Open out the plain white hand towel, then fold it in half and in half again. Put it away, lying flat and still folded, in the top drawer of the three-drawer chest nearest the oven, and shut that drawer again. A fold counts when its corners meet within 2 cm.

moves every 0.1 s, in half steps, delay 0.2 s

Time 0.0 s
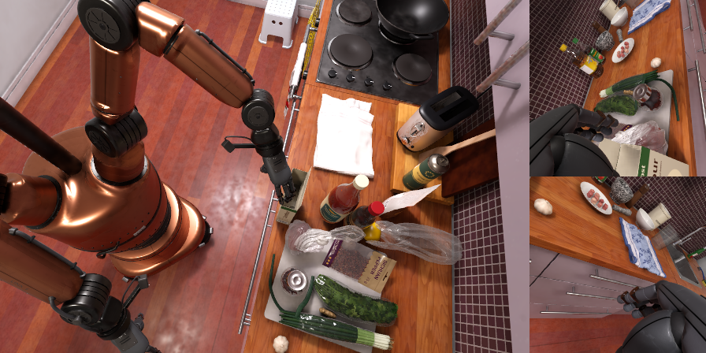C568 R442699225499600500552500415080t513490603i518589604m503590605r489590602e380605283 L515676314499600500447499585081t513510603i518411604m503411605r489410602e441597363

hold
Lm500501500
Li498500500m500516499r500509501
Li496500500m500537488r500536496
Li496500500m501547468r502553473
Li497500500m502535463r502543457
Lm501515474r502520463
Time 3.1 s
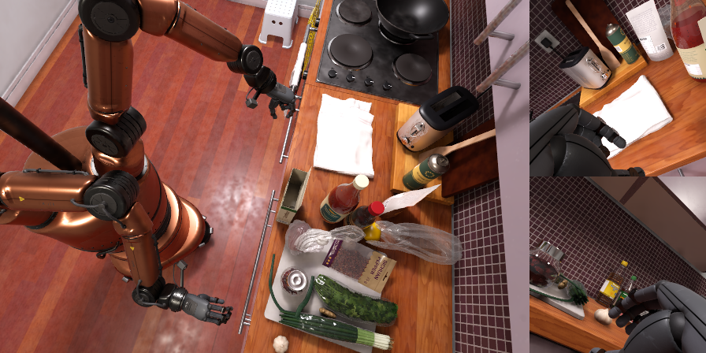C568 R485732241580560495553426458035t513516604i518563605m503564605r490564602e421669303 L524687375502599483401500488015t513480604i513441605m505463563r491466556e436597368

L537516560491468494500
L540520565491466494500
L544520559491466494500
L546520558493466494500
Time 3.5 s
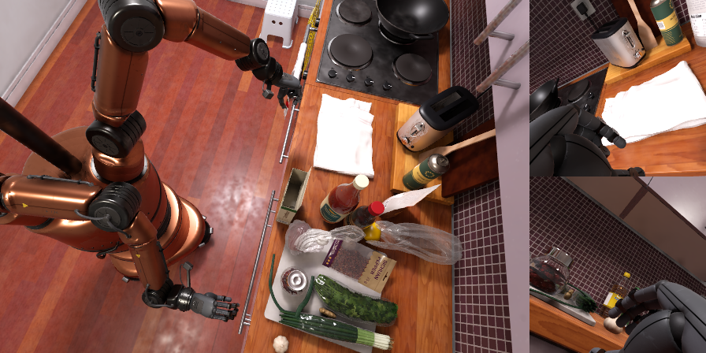C568 R489735242585553498548421462035t513516604i518563605m503564605r490564602e420676298 L530690387509598480406501466015t513480604i513441605m505463563r491466556e446600366

L551520553491466494500
L556522552492466492500
L556522552494466492500
L556522552491466494500
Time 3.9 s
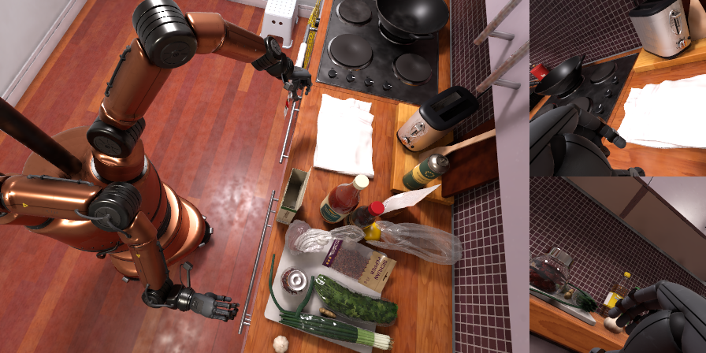C568 R489735242585553498549421462035t513516604i518563605m503564605r490564602e420676298 L542695401520595477420502440015t513480604i513441605m505463563r491466556e459607363

L558522552491466494500
L558522552492466492500
L558522552492466492500
L555520554491466494500
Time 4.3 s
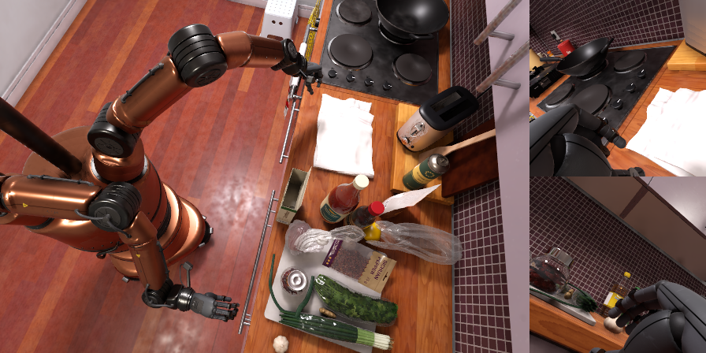C568 R489735242585553498549421462035t513516604i518563605m503564605r490564602e420676298 L555700412530593477437501422015t513480604i513441605m505463563r491466556e473618361

L556520552491466494500
L551520545493468494500
L542516539495474495500
L526508522497484495500
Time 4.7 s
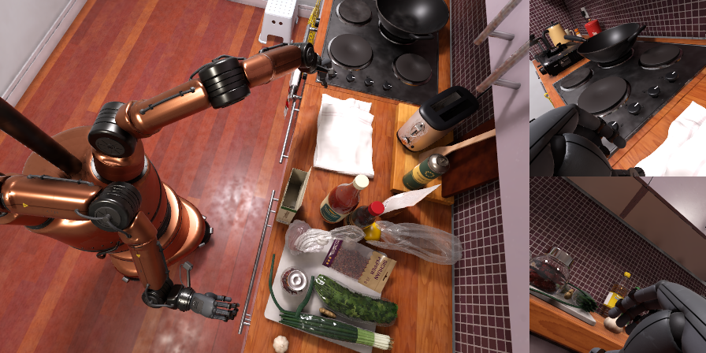C568 R489735242584553498549421462035t513516604i518563605m503564605r490564602e420676298 L566704423539590479456498410015t513480604i513441605m505463563r491466556e485636359

L508502510499492496500
hold
L500498498
hold
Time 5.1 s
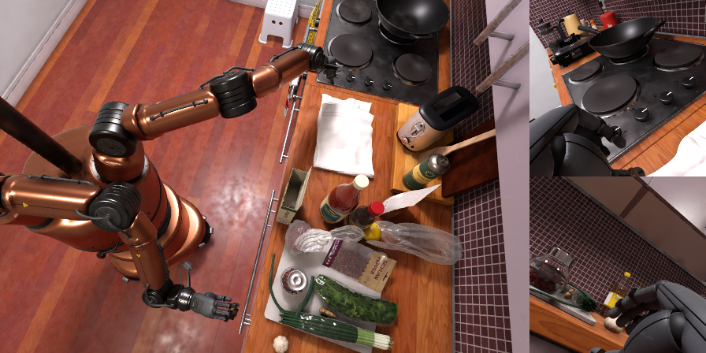C568 R489735242585553498549421462035t513516604i518563605m503564605r490564602e420676298 L573707428544588483468497405015t513480604i513441605m505463563r491466556e490647361

hold
R500504500 L498504500
R500518500e500520500 L498516501e502522499
R498536500e500536500 L500534502e502540500
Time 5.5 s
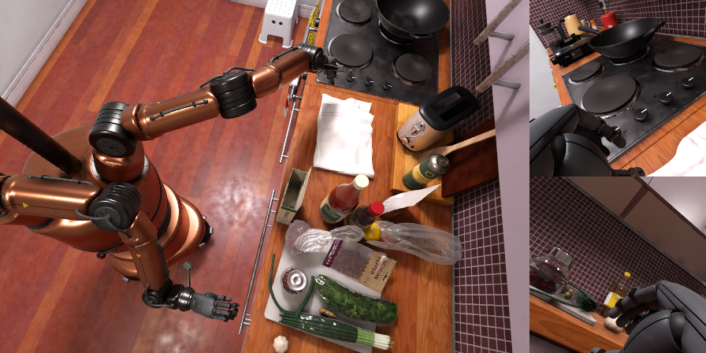C568 R489735242585553498549421462035t513516604i518563605m503564605r490564602e420676298 L573707428544588483468497405015t513480604i513441605m505463563r491466556e490647361

R498548500e500546500 L500548498e500548500
R500548500e500548498 L500550500e501548502
R500548500e500548498 L498548500e501548502
R500540500e500544502 L500540500e500544500
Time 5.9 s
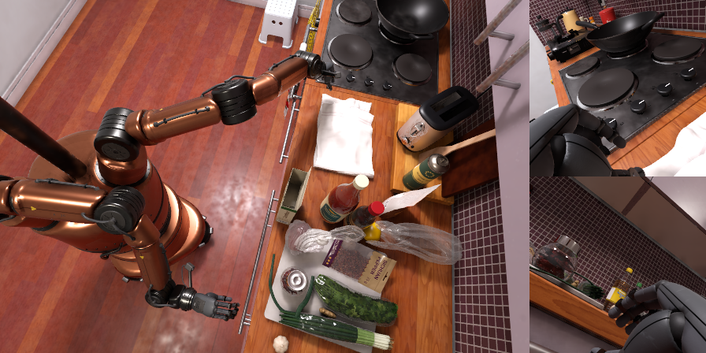C568 R489744242584554498549422462035t513516604i518563605m503564605r490564602e420683298 L573716428544588483468497405015t513480604i513441605m505463563r491466556e490654360

R500528500e501532504 L500528500e500536500
hold
hold
hold
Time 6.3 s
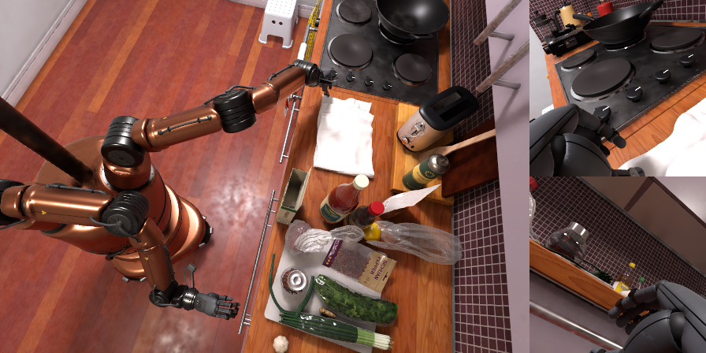C568 R489751242584553498549421462035t513516604i518563605m503564605r490564602e420692298 L573724428544588483468497405015t513480604i513441605m505463563r491466556e490663360

hold
hold
R512508501 L501528504500500502500
R529514500e499510479 L504552507
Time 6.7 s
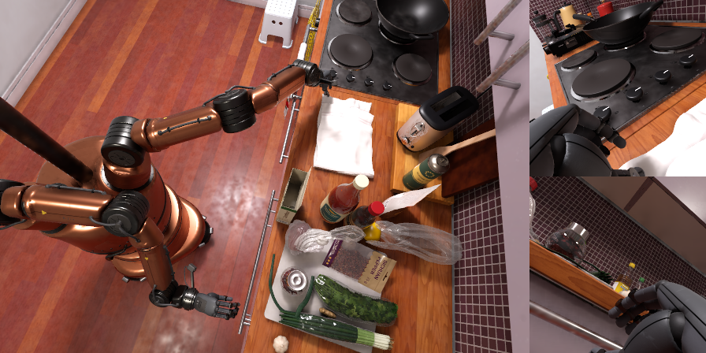C568 R489751242585553498549421462035t513516604i518563605m503564605r490564602e420692298 L573723428544588483468497405015t513480604i513441605m505463563r491466556e490663360

R535516500e497504469 L504554507
R533512499498500500500 L503540505
R533512499 L500528502
R531514501 L498524500
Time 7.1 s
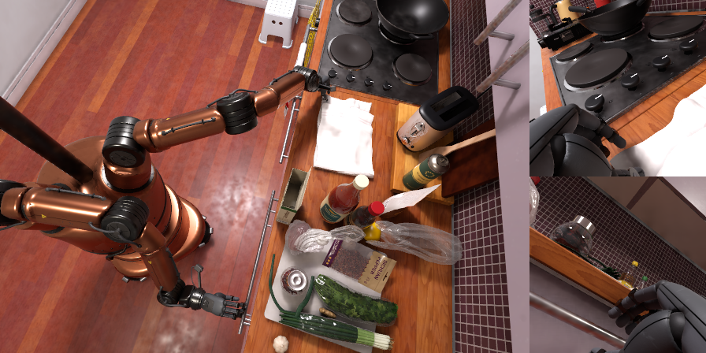C568 R495754242585553498549421462035t513516604i518563605m503564605r490564602e420693294 L574733429543588483468497405015t513480604i513441605m505463563r491466556e491669362

R518508500 L500512500
hold
L500504500t499500500
hold
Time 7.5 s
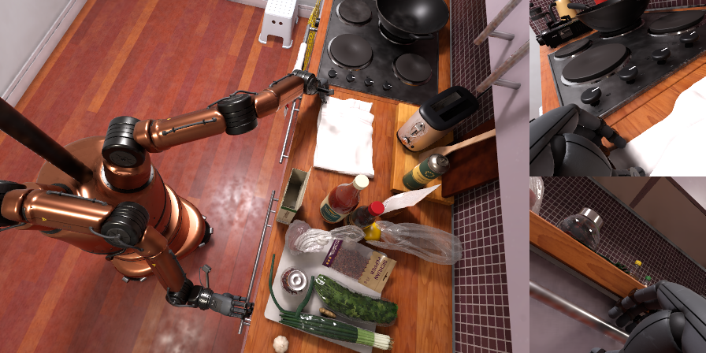C568 R500756242585553497549421462035t513516604i518563605m503564605r490564602e419697292 L574736430543588483468497405015t513480604i513442605m505463563r491466556e491672363

hold
L500508500i499499501
L500510500t498499500
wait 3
L500508498498500501500t499494500i500505500
L500506498i500506500
hold
Lt499495500i500507500
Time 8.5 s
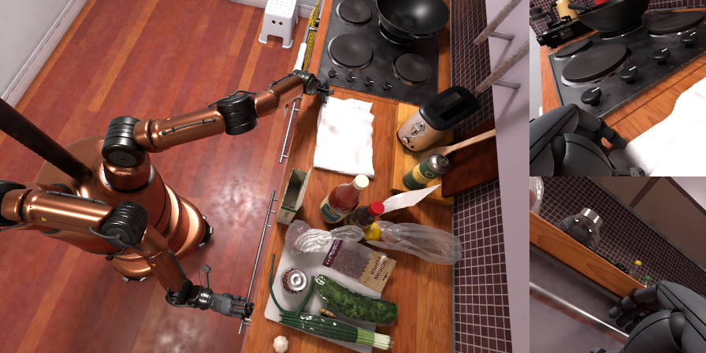C568 R500756242585553498549421463035t513516604i518563605m503564605r490564602e419697292 L574736430544588483468497405014t513480605i513443606m505464563r491466556e491672364

Lt499495500i500506500
L500506500t499494500i501507500
Lt499494499i501507499
Lt499493500i501507499
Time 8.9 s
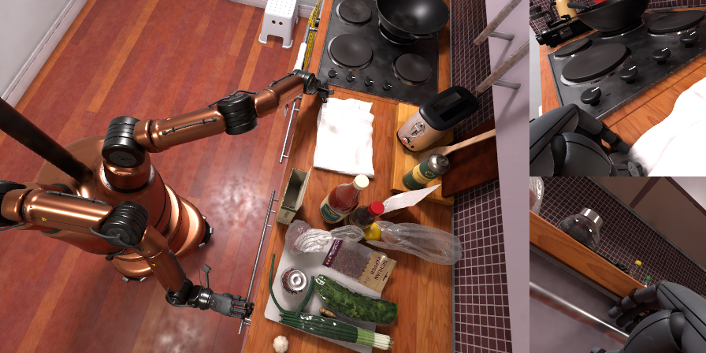C568 R500756242585553498549421463035t513516604i518563605m503564605r490564602e420697292 L574736430544588482468497405005t514475605i513450606m505463563r491466556e491672364

Lt499493499i501506498
Lt499498499i501506498
L500506500
Lt499490497i501507498m500500499r500500499
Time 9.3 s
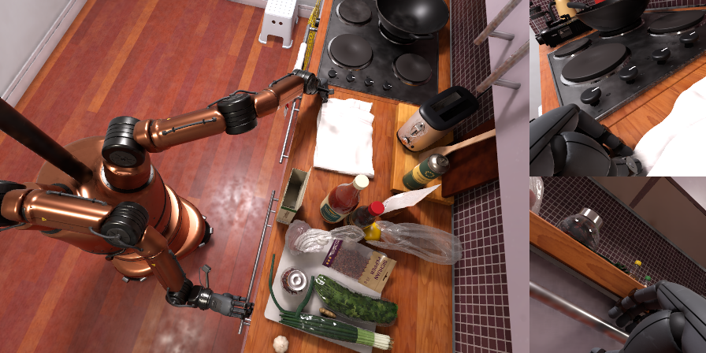C568 R500756242585553497549421463035t513516604i518563605m503564605r490564602e419697292 L574736430544588482468496405000t514472606i514455606m505463563r491466556e491672364

Lt499482495i502513495m500500497r500500497
Lt500477492i503518492
Lm500500497
Lm500500497r500500498
Lr500500498
